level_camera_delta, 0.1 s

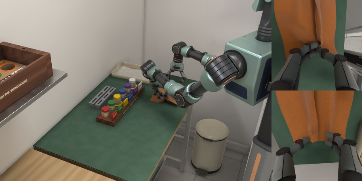R 272 1067 1780, -3 100 -3, -90 -2 43, 48, tips 0 -34 145, 12 33 147, -12 31 147. L 188 1065 1609, 43 89 14, 83 -33 -45, 0, tips 0 7 142, 12 -4 145, -12 -6 144. Base. Camera 1106, 1 54 84, 100 -2 0

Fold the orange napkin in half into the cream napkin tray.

R502500499500501500504t500498500i500501500m500503500 L500500500t500485492i500514493m500512494 B500500500
